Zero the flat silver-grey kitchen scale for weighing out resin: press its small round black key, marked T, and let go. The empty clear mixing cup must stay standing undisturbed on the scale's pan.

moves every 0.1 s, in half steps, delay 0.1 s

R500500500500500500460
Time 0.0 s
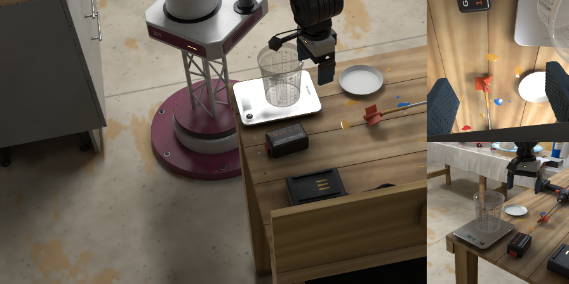C547 R527797579498600495462504593094e467683710

R496498499496496501460
R489496495488492500460
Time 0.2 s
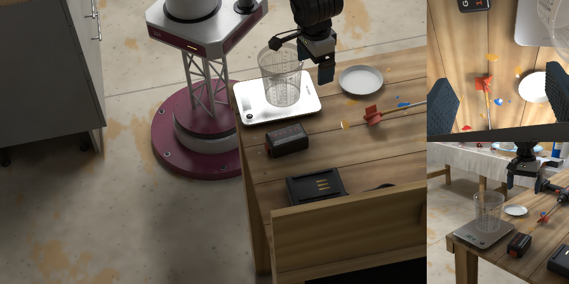C547 R527797579498600495462504592094e467683710

R483492492480486501460
R476490489476480501460
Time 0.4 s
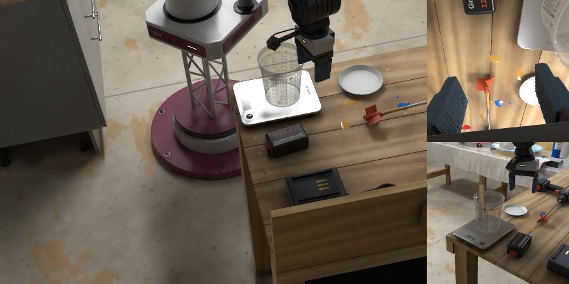C547 R526796578498599489458509591067e466682712

R470488490472476502460
R468490488470476504460
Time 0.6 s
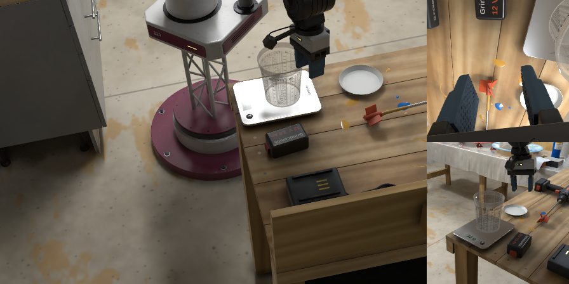C547 R522795577499597477449519584034e463680717

R466488490471476506466
R464490491471476508500
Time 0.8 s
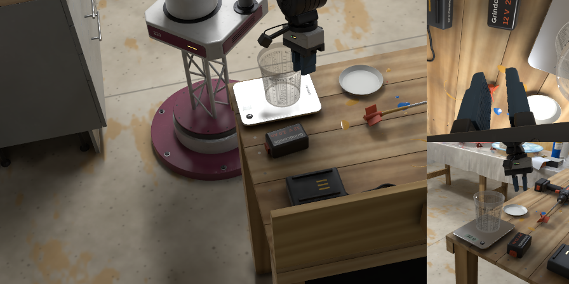C547 R519794575500594467441527576005e461678720

R462488491471474508500
R463492493473474510500
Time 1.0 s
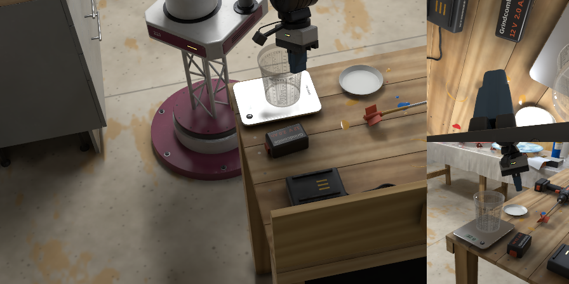C547 R514792574501590457434533567000e459677724

R463492495473474512500
R461492493474474514500
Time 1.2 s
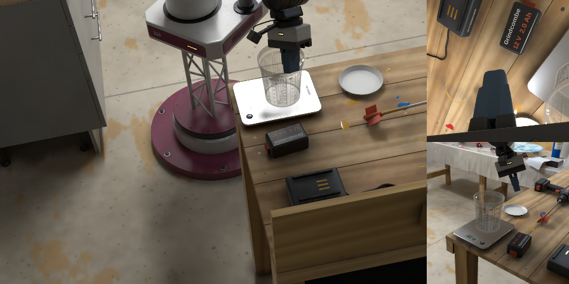C547 R511792574501586448426536557000e456676727

R459492494476474513500
R457494496476476515500
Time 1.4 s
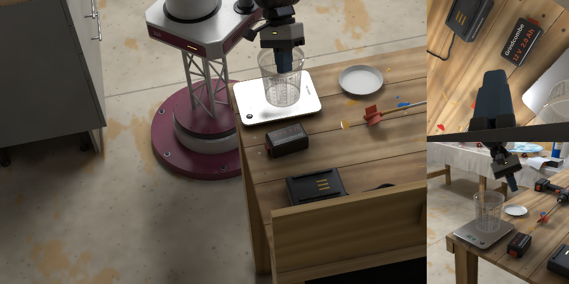C547 R506791573503581441419537546000e454675730

R457498498476474517500
R455498496478474517500
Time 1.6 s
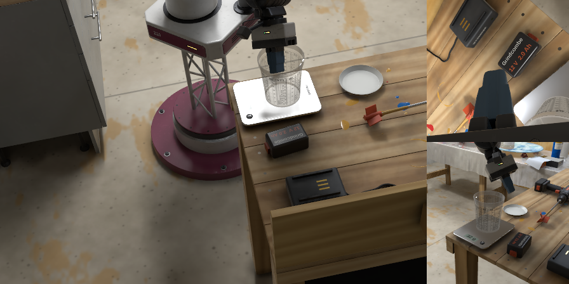C547 R502790573504575434413535535000e452675733

R453504498480474519500
R454504500483472521500
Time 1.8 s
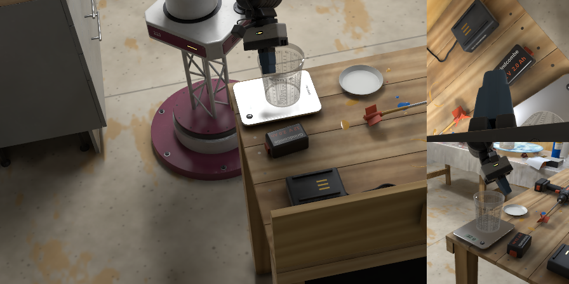C547 R497790572505571429408531524000e450675735

R452508501485472520500
R450512501485472520500
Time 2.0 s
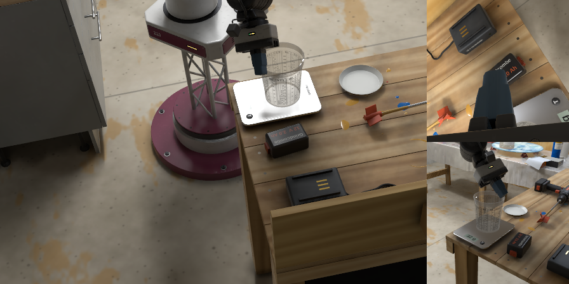C547 R493791572507568427405526515000e449675735

R450518503487472522500
R452522505491470521500
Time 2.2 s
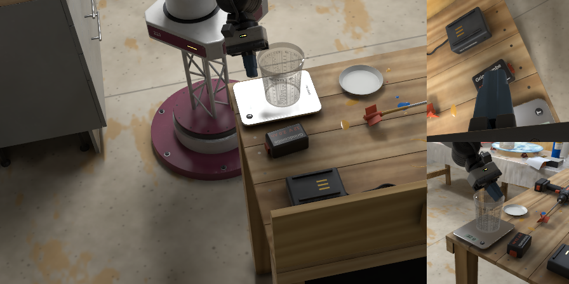C547 R486793573511564424401517500000e446677738

R452528507493468519500
R456532506495468519500
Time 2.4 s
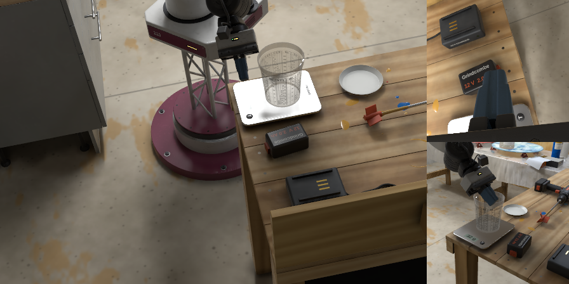C547 R481796573515563424401509488000e444678738

R459536508496468517500
R463542509498466516500
